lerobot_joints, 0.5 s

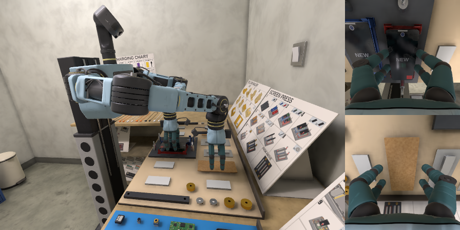R joints 87 33 -104 82 89 -75 -40, 529 -161 49, 0 -1 -100, 0 100 -1, 78, tips 19 -47 131, 19 47 131, -19 47 131, -19 -47 131. L joints 74 10 -94 105 -107 87 6, 333 -50 51, 0 0 -100, 0 -100 0, 53, tips 19 34 131, 19 -35 131, -19 -35 131, -19 35 131. Torso joints 661. Base. Camera 494 -720 410, -21 93 -29, 98 19 -9
{"right_j1.pos": 87.5, "right_j2.pos": 33.2, "right_j3.pos": -103.9, "right_j4.pos": 82.4, "right_j5.pos": 89.5, "right_j6.pos": -74.7, "right_j7.pos": -40.5, "right_grip.pos": 70, "right_thumb_x.pos": 18.6, "right_thumb_y.pos": -47.1, "right_thumb_z.pos": 130.9, "right_index_x.pos": 18.6, "right_index_y.pos": 46.9, "right_index_z.pos": 131.2, "right_middle_x.pos": -18.6, "right_middle_y.pos": 46.6, "right_middle_z.pos": 131.4, "right_ring_x.pos": -18.6, "right_ring_y.pos": -47.1, "right_ring_z.pos": 131.3, "left_j1.pos": 74.4, "left_j2.pos": 10.0, "left_j3.pos": -94.1, "left_j4.pos": 105.0, "left_j5.pos": -107.0, "left_j6.pos": 87.5, "left_j7.pos": 5.8, "left_grip.pos": 47, "left_thumb_x.pos": 18.5, "left_thumb_y.pos": 34.4, "left_thumb_z.pos": 130.9, "left_index_x.pos": 18.6, "left_index_y.pos": -34.7, "left_index_z.pos": 131.0, "left_middle_x.pos": -18.6, "left_middle_y.pos": -34.6, "left_middle_z.pos": 130.9, "left_ring_x.pos": -18.6, "left_ring_y.pos": 34.5, "left_ring_z.pos": 130.8, "t1.pos": 661.5, "forward.pos": 0.0, "left.pos": 0.0, "turn_left.pos": 0.0}

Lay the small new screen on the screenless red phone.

{"right_j1.pos": 85.6, "right_j2.pos": 33.1, "right_j3.pos": -104.3, "right_j4.pos": 81.8, "right_j5.pos": 88.3, "right_j6.pos": -72.6, "right_j7.pos": -40.0, "right_grip.pos": 70, "right_thumb_x.pos": 18.6, "right_thumb_y.pos": -47.4, "right_thumb_z.pos": 130.9, "right_index_x.pos": 18.6, "right_index_y.pos": 47.3, "right_index_z.pos": 131.2, "right_middle_x.pos": -18.6, "right_middle_y.pos": 46.2, "right_middle_z.pos": 131.2, "right_ring_x.pos": -18.6, "right_ring_y.pos": -47.4, "right_ring_z.pos": 131.2, "left_j1.pos": 73.7, "left_j2.pos": 9.9, "left_j3.pos": -94.9, "left_j4.pos": 104.4, "left_j5.pos": -107.8, "left_j6.pos": 86.7, "left_j7.pos": 5.5, "left_grip.pos": 34, "left_thumb_x.pos": 18.5, "left_thumb_y.pos": 30.3, "left_thumb_z.pos": 129.7, "left_index_x.pos": 18.6, "left_index_y.pos": -27.6, "left_index_z.pos": 130.0, "left_middle_x.pos": -18.6, "left_middle_y.pos": -27.5, "left_middle_z.pos": 130.0, "left_ring_x.pos": -18.6, "left_ring_y.pos": 27.5, "left_ring_z.pos": 129.8, "t1.pos": 661.5, "forward.pos": 0.0, "left.pos": 0.0, "turn_left.pos": 0.0}
